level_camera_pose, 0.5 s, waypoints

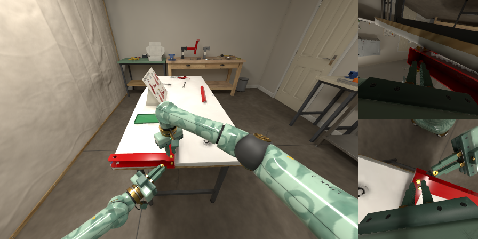R -38 435 361, 4 100 -2, -83 2 -56, 17. L -82 495 317, 64 -3 77, -76 4 64, 10. Base. Head 0 35. Camera 532, 0 58 82, 100 0 0
R490609340504600498417502444017 L480624329564497577424504564010 B500500500 E500500

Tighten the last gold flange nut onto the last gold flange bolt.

R490609340504600498416502445017 L480624330572498569431504572000 B499500500
